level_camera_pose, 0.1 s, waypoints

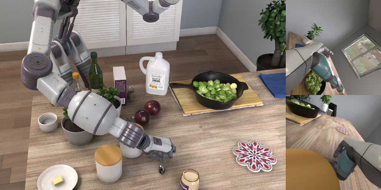R 99 1056 941, 7 98 20, 99 -8 6, 10, tips 24 37 133, 26 80 135, 9 54 93. L 343 558 1622, -14 16 -98, -99 -6 14, 119, tips 21 13 152, 30 -130 154, 6 -130 154. Camera 1067, 1 61 80, 100 -2 0
R525764485507598520599492506010t500500500i500500500m500500500 L586639656486516402401494514119t500500500i500500500m500500500

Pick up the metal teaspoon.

R525767485507598520599492506010m500500501 L586639656486516402401493513119
